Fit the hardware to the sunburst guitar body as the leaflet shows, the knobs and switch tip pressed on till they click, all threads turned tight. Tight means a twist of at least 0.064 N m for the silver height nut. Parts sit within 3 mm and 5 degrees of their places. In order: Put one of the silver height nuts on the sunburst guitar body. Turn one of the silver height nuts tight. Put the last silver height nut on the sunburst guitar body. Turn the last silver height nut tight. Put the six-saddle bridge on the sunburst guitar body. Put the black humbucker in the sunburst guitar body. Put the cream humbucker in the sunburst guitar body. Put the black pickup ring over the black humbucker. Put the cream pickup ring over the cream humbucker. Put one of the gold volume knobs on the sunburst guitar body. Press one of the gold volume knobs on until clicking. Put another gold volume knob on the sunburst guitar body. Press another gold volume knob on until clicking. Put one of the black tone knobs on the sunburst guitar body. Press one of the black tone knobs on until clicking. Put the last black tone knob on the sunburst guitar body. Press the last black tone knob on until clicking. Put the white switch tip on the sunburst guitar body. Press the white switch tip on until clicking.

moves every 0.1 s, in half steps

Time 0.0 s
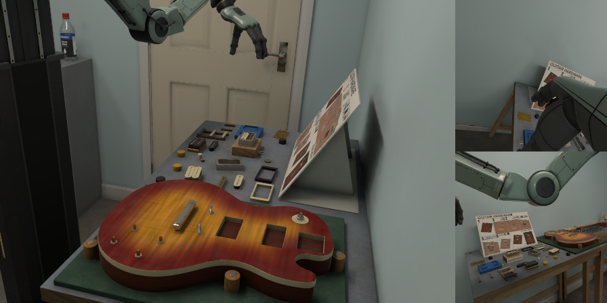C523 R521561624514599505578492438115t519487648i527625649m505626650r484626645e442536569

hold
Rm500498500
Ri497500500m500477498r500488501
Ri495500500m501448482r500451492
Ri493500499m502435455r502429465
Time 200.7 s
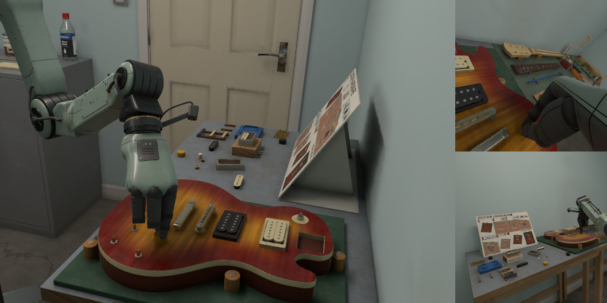C523 R474603403501600499525499403000t519545648i522563650m508553581r486549573e402580482

R500492503t501499500i500504500m500499506r500500505
R503486507500498500500t501494500i499509499m500500507r500500507
R508480516496498495500t500499501i499504500m499500506
R515482538494500491500t500497500i499505500
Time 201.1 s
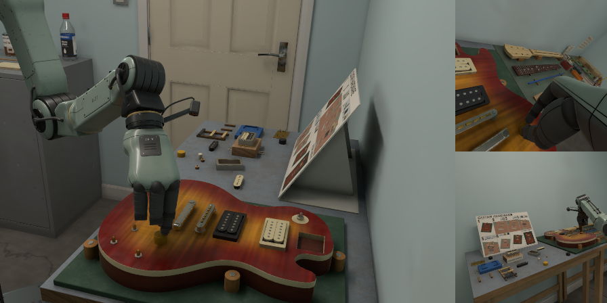C523 R475601404500600500526500403000t520543648i522568650m508552587r486548578e402581483

R520484558490500486500t500496500i499505500m500500502
R521492584486500478500t500492500i499508500
R516498605484502474500t500489500i499511500
R505502617487502474500t500490500i499510500
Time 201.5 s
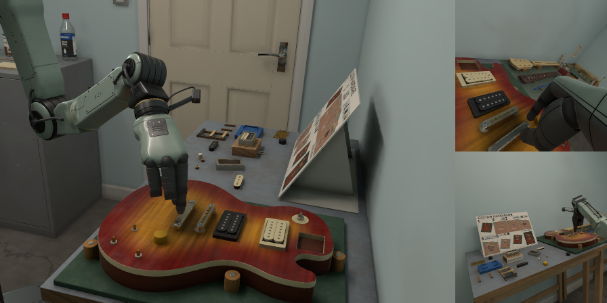C523 R480598422516598489524485404010t519536649i521576650m508553590r486549579e394586496

R499502622490500476500i499506500
R494504623494500481500
R492508622500500486500
R489508622507500490500
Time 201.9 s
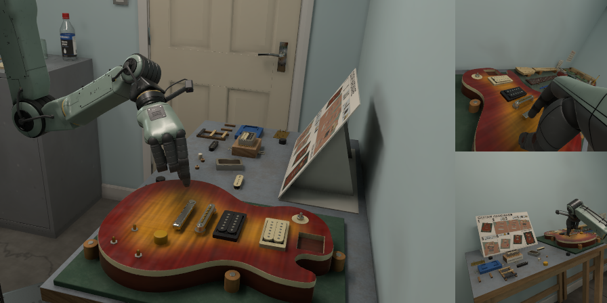C523 R480598449530594483521476405019t519530648i520582650m508553590r486549579e377590508

R486508623509498494500
R484510623510498497500
R482512622513498499500
R480512621514496500500
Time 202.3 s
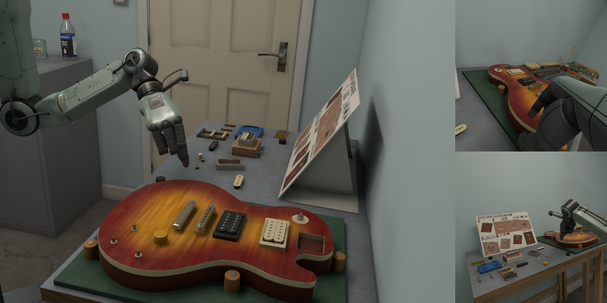C523 R477600473534593488520480404019t519530648i520582650m508553590r486549579e369590510

R477514619514496500500
R475514617516496499500
R473516618518494498500
R472518612518494498500
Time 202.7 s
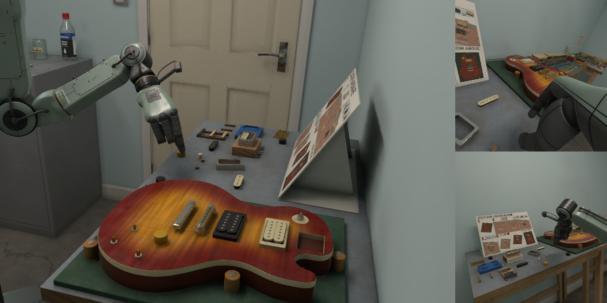C523 R472602500536593498523489403019t519530648i520582650m508553590r486549579e365590509

R470520604516494499500
R470522594512496496500
R474524582511498495500
R482528560507498497500
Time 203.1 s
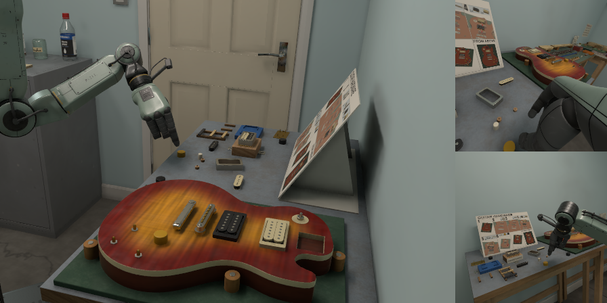C523 R466607524540591508525498403019t519530648i520582650m508553590r486549579e363590506

R493528541506498499500
R501522523
R505514511
R502508504
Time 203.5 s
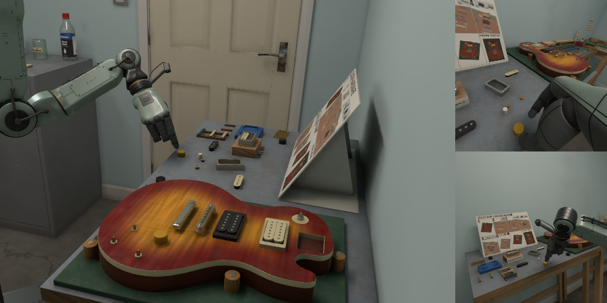C523 R465612531540591511526500403019t519530648i520582650m508553590r486549579e364590506

hold
R500500500
hold
R503502500
R508512499
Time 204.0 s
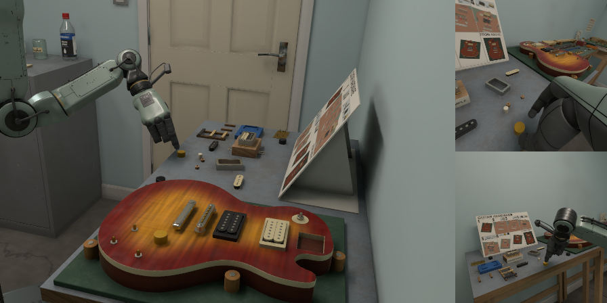C523 R465613531540591511526500403019t519530648i520582650m508553590r486549579e364590506

R516522499
R517528500
R516528502
R512522501
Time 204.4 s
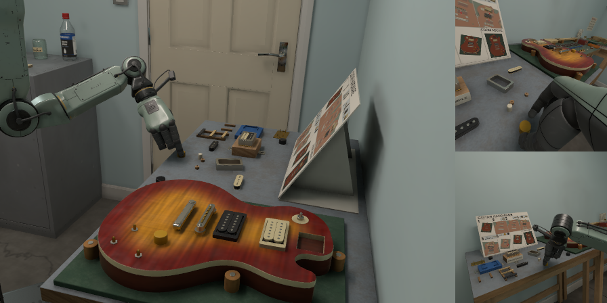C523 R469618531540591511526500403019t519530648i520582650m508553590r486549579e365590507

R507512500
R503504502
R502502501
hold
